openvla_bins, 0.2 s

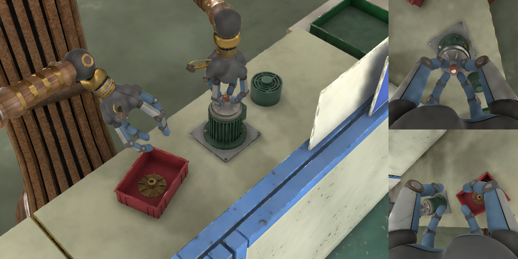R -112 10 1456, 64 62 45, -67 16 73, 70, tips 0 -45 179, 45 0 179, 0 45 179, -45 0 179. L 99 -105 1647, 3 66 75, -85 -37 36, 31, tips 0 25 178, 24 0 178, -1 -25 178, -27 0 178. Camera 1356, -3 -66 -75

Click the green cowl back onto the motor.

128 128 128 128 128 128 91 128 128 128 128 128 128 128 128 128 128 128 128 128 128 128 128 128 128 45 128 128 128 128 128 128 129 129 128 130 128 129
